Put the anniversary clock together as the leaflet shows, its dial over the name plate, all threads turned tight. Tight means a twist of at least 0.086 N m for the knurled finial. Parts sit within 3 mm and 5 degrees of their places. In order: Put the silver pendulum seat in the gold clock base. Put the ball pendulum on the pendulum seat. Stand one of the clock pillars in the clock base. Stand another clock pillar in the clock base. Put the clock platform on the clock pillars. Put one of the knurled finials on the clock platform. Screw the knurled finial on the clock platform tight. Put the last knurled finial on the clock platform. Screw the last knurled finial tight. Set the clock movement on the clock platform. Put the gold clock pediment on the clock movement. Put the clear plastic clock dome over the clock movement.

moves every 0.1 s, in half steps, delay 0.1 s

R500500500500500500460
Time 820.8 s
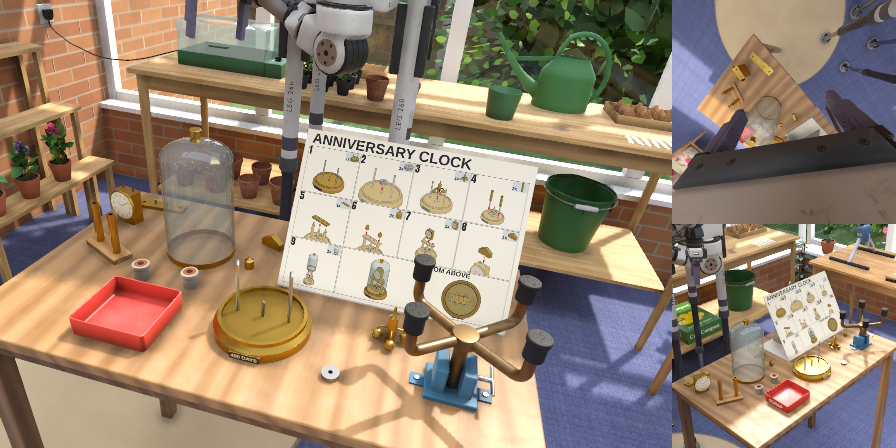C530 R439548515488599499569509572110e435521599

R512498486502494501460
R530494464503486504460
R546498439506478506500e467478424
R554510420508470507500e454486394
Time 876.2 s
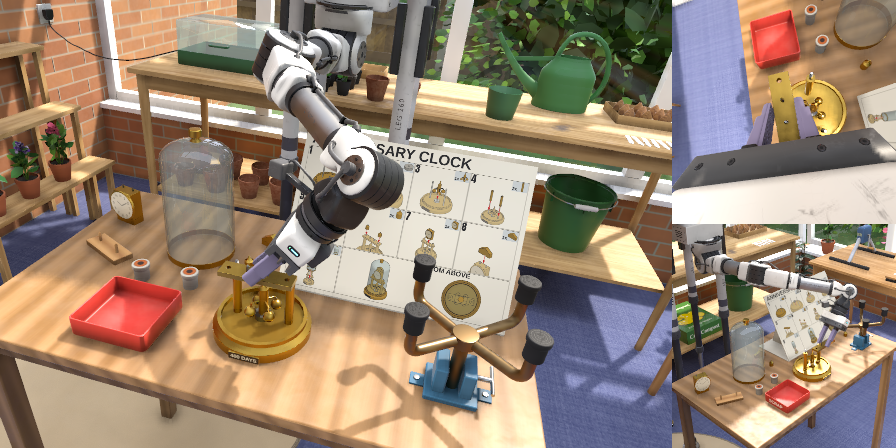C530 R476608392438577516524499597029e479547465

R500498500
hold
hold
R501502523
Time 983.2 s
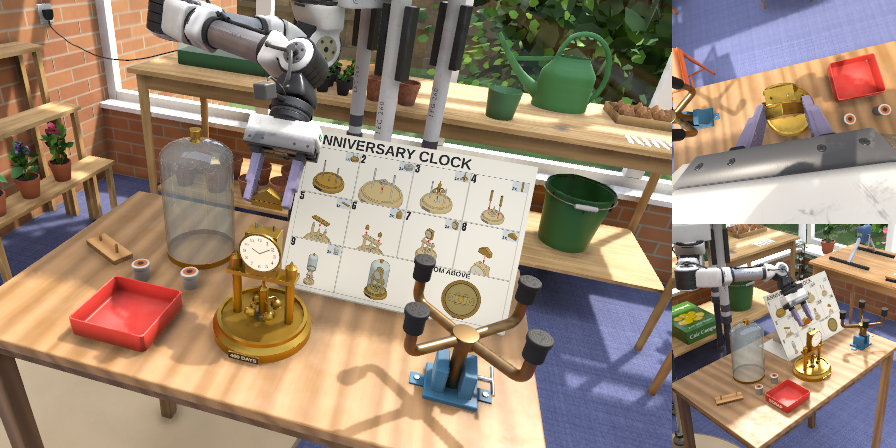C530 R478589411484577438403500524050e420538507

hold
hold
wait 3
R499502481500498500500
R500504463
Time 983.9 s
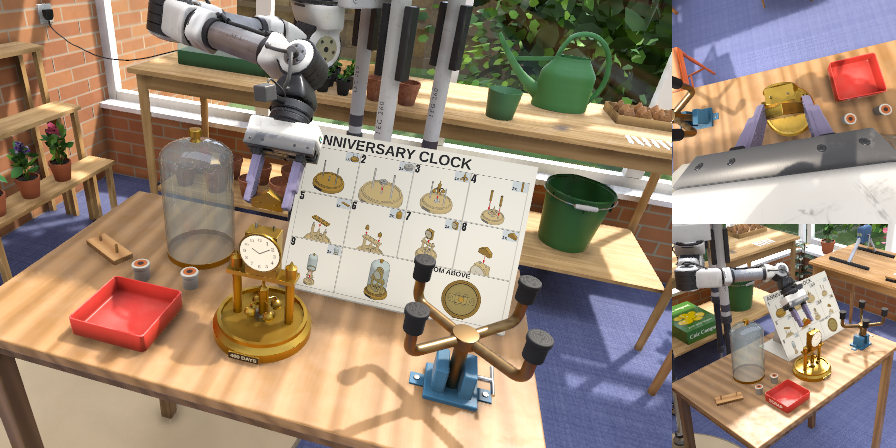C530 R478589411484577438403500524050e420538506

R499506461500498500500
R501506470
R500508484
R501510494
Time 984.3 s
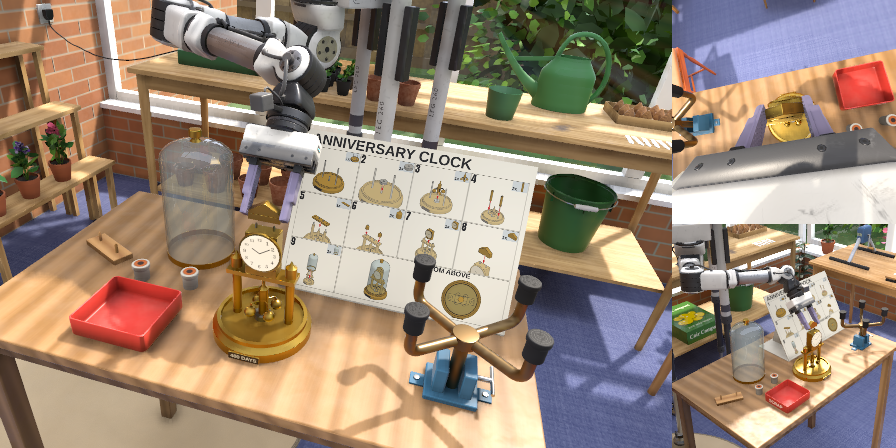C530 R478590404485577438403500523050e422540503

R499510497
R500510500
hold
hold
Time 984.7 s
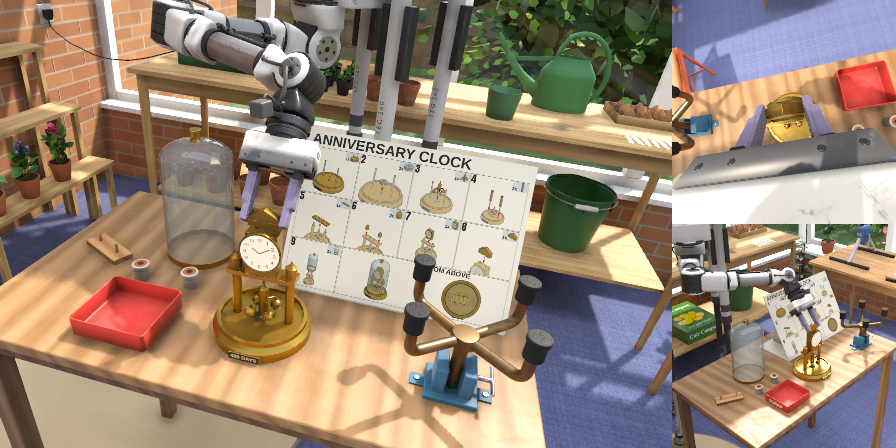C530 R478593403485577437403500523050e422541502

hold
R500502500
R500506500
R500508500
hold
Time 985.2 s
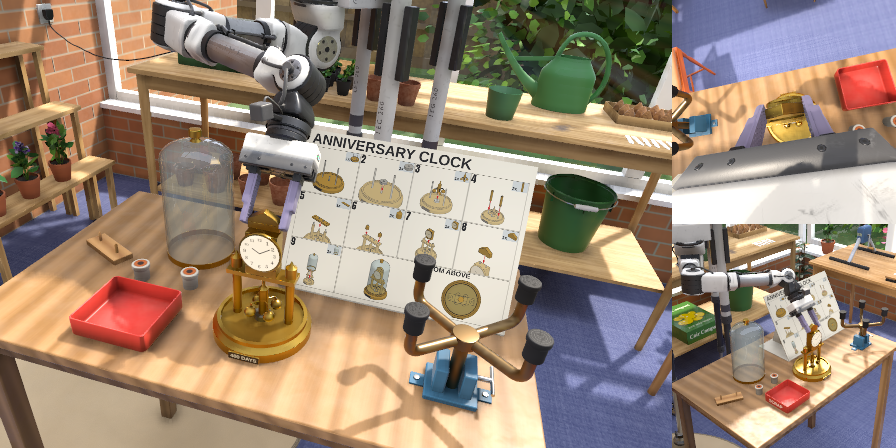C530 R478594403485577438403500523050e422542502

hold
R500500500500500500511
hold
hold
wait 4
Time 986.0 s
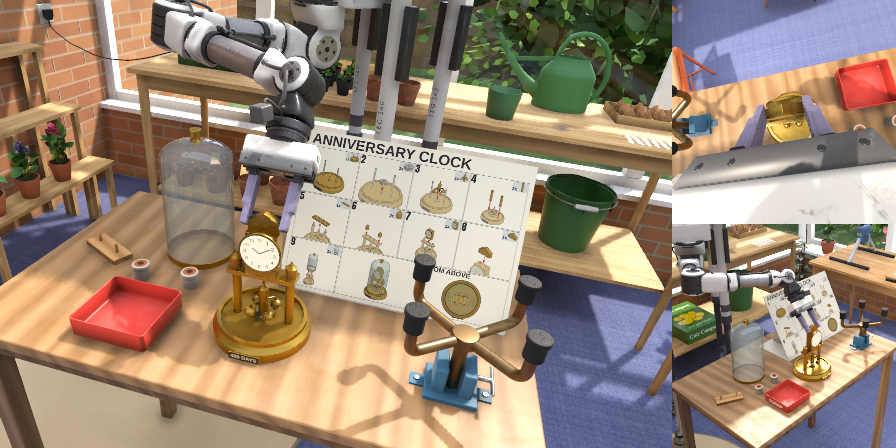C530 R478594403485577437403500523056e422542502

hold
R499496502
R502474513
R503450527500500500484e493466517
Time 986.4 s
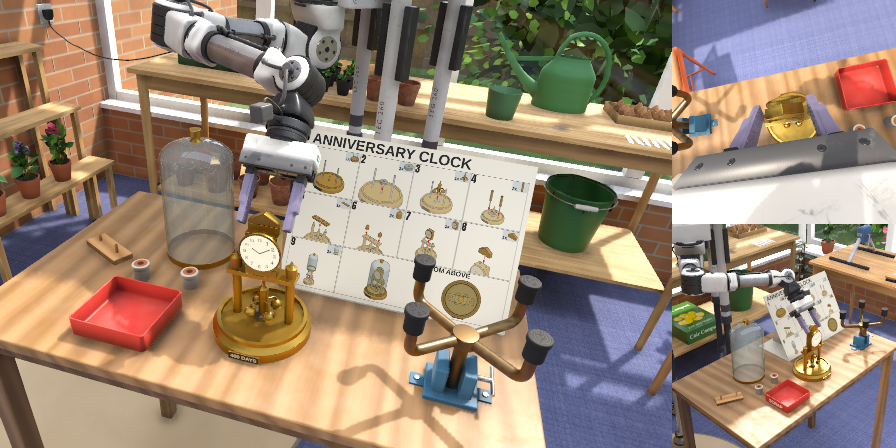C530 R478593404485577437403500523061e422542502

R491440548500508500500e486456529
R473442565497518501500e476458542
R452456576497528501500e472464549
R439466583497534501500e471468555
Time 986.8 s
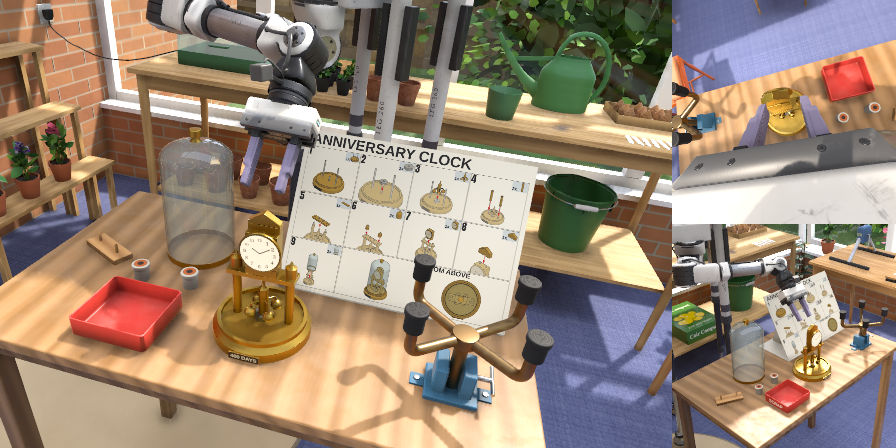C530 R475581415480576438405500531045e419534508

R435472587496536503500e472470558
R432474588496536503500e473472560
R431476590496538503500e475474561
R431480590496538503500e479476562
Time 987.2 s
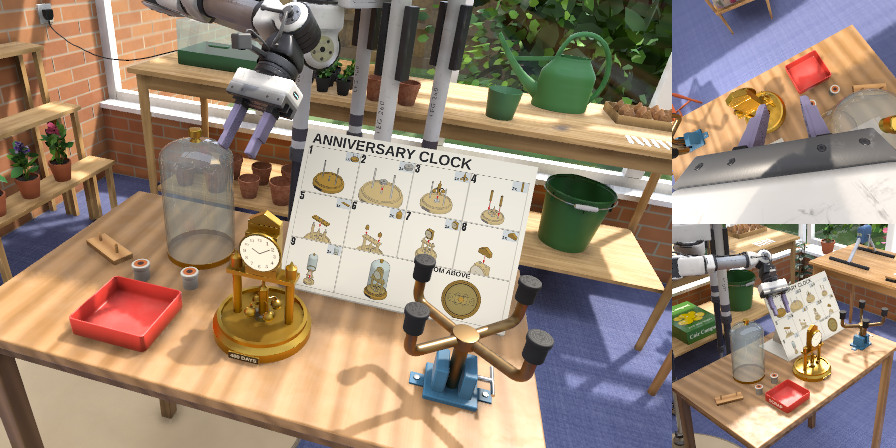C530 R461575433464574443416500554045e413528520

R433484591498538503500
R436488588498536503500
R444496579499530502500
R455502564499526502500
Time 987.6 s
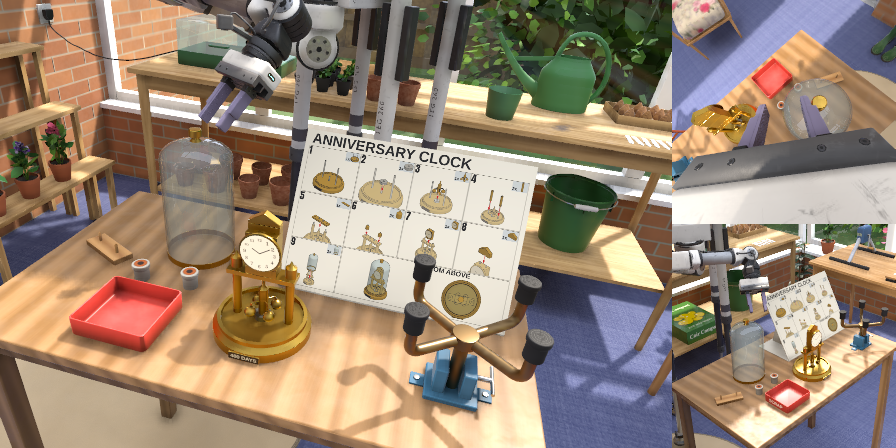C530 R448572451449571452432500574045e409524534

R469510542499518502500
R482512524499510502500
R491508511502506501500
hold
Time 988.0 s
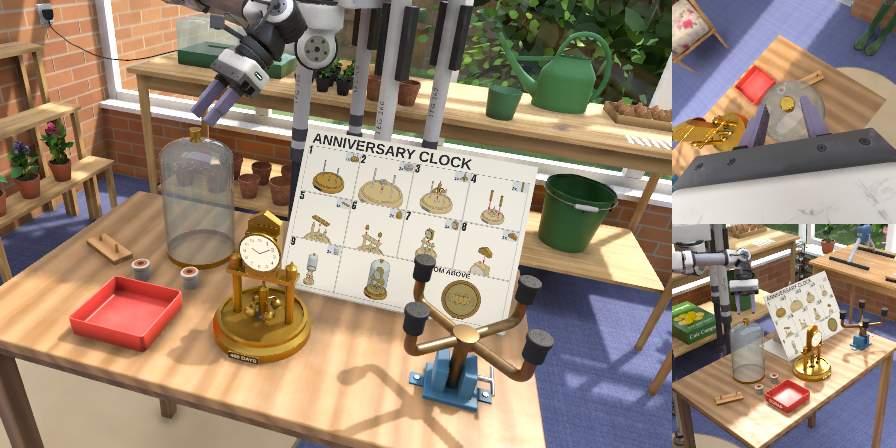C530 R442574460443571458441500581045e406524541

R500500500500500500500
hold
hold
R492516493
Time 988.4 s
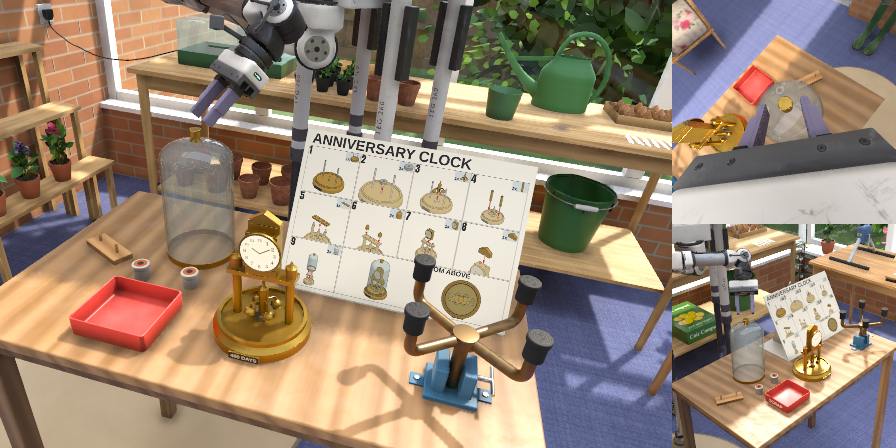C530 R442574460443571458441500581045e406524541

R485532489e498508499
R482536487
R485530489500500500460
R490522494500500500460
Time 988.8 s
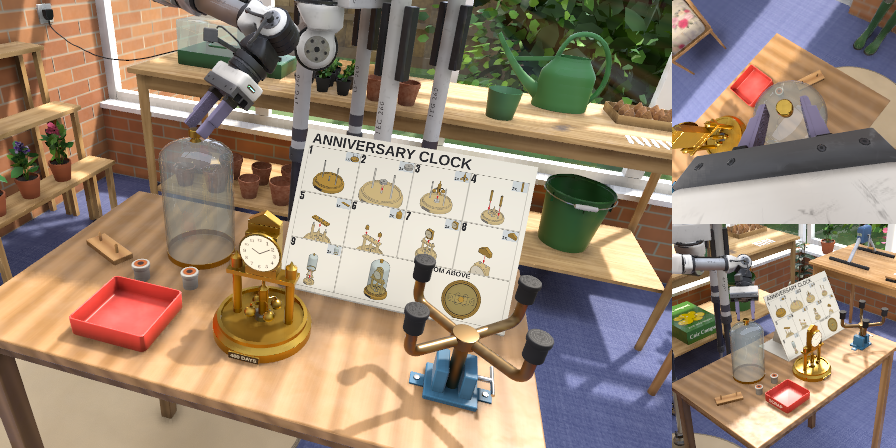C530 R439580458443571458441500581045e406526541

R493512496500500500460
hold
hold
R501500498500500500470
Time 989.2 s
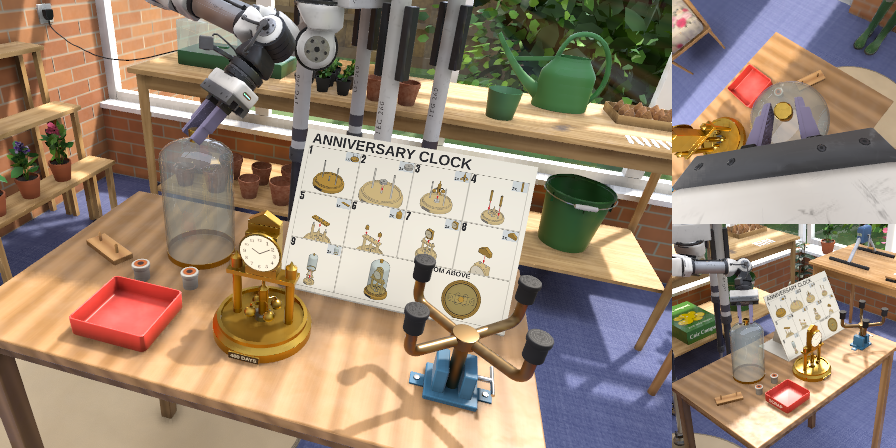C530 R438582457443571458441500581024e405528540

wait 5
R500502500
hold
hold
R501476498500498500500
R506448494500496500500
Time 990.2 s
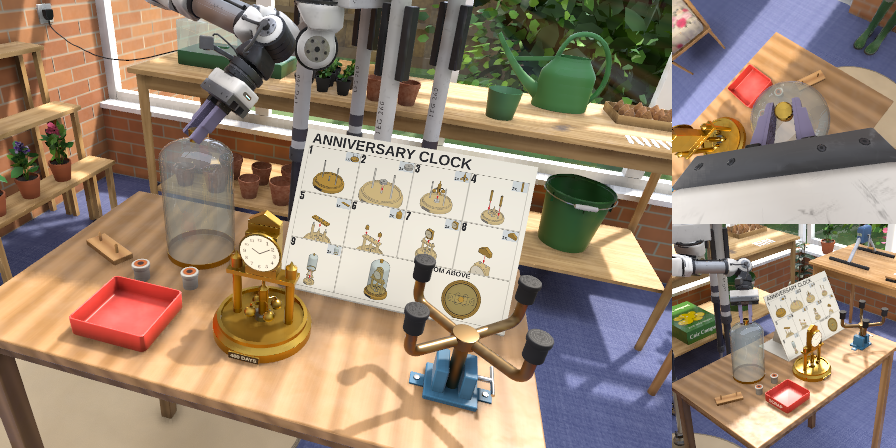C530 R438582457443571459441500581023e405528540

R520418481499488502500
R534404469499478502500
R540398458497470501500
R541398452497468501500e509490484
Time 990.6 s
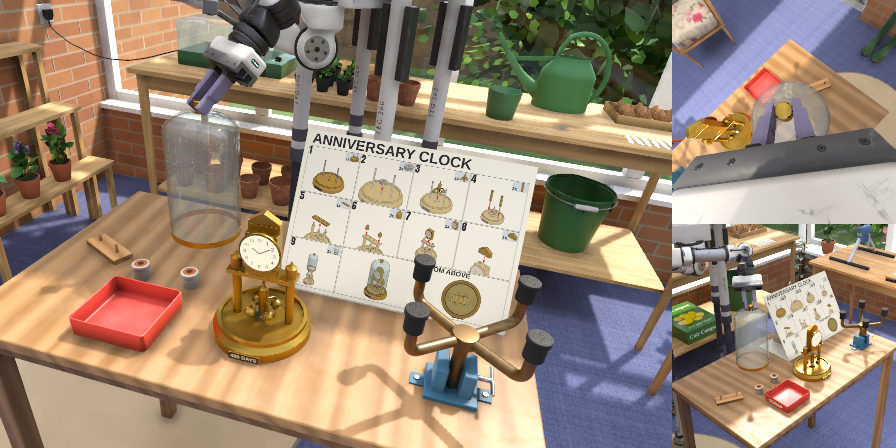C530 R443565452448571453432499574023e407522541

R541400447497470501500e510502466
R542404446497470501500e513500461
R543406444497470501500e521484463
R544408442499470502500
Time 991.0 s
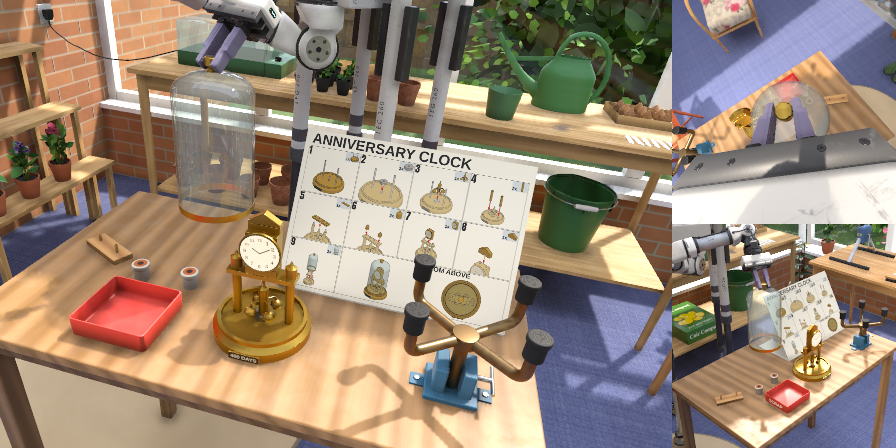C530 R451544441460571442417500556023e409521535

R547412437497470501500e527494444
R548418431497470501500e529508432
R552428424498468499500
R555438419500468500500
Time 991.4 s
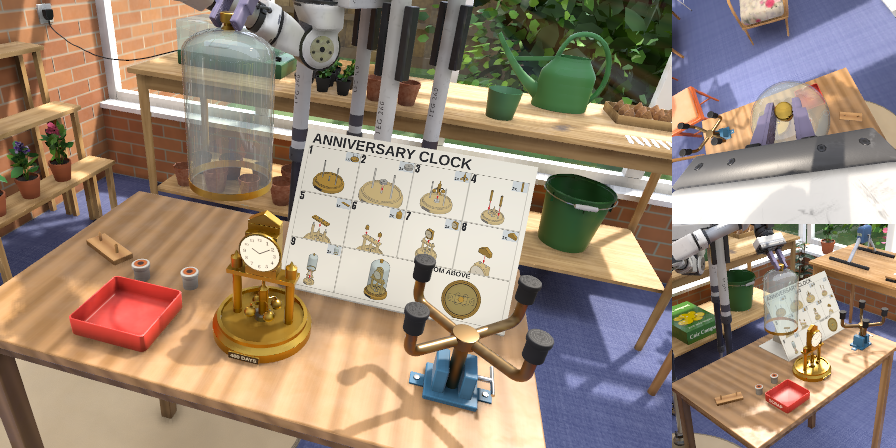C530 R461527427474571434407500537023e415519524

R561456413499468502500
R563480409497468501500e547526421
R552514419498472499500e536546428
R541544436501478498500e521548450
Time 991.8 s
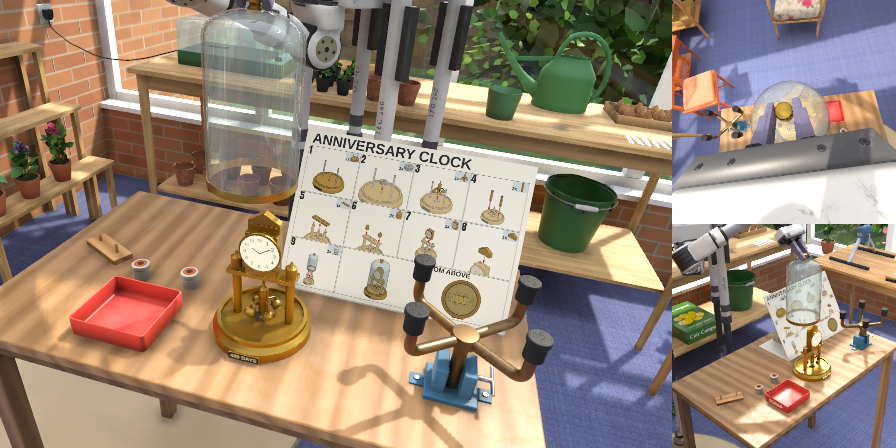C530 R474520408490570430401500514023e425520509

R524566465500488500500e500542479
R508578491e483544497
R499578502e478540506
R499566502
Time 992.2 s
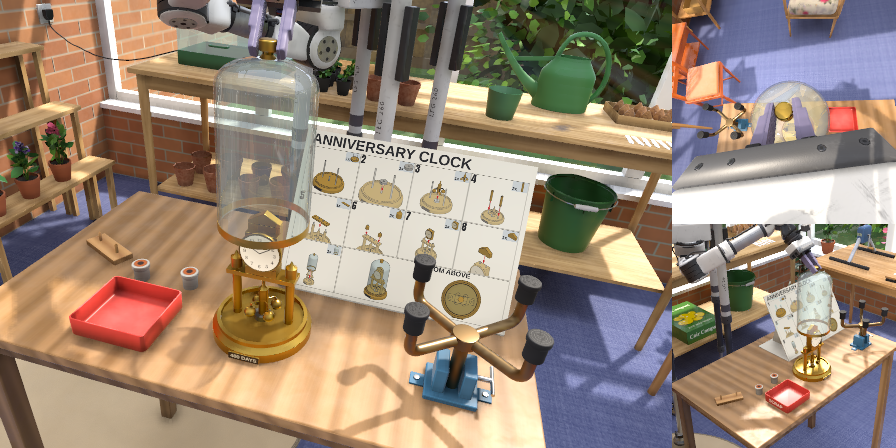C530 R477534402495570429400500507023e426530502

R501544503
R501522503
R499508502
hold
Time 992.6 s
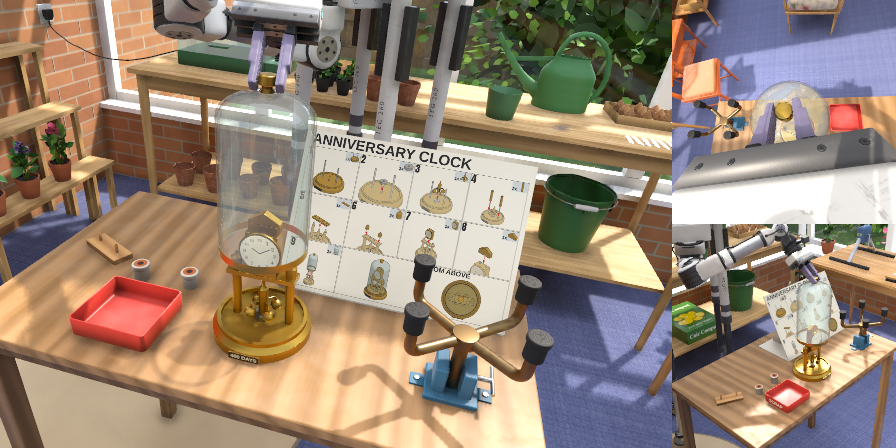C530 R478542402495571429400500507023e423535503

R499498502
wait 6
R501496503
hold
hold
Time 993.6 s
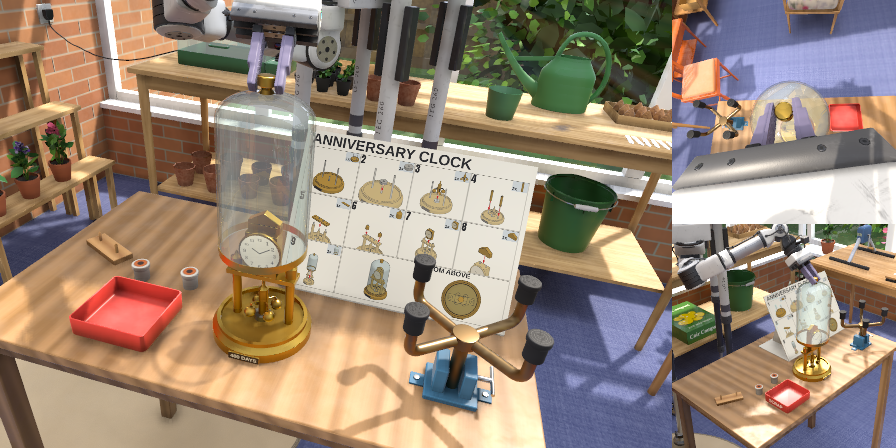C530 R477542402495571429400500507023e423536503

hold
R500514500
R500532500
R500548500
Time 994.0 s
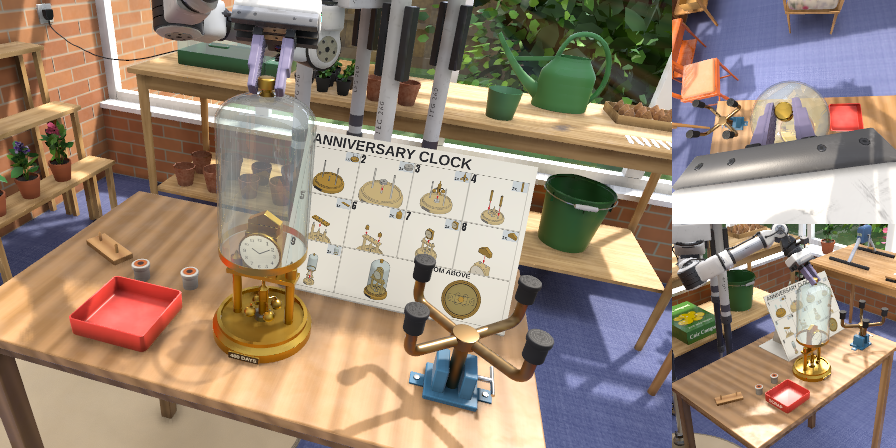C530 R478544402495570429400500507023e423536503

R502556501
R500560500
R500562500503500499500
R497558496505500498500e495526502
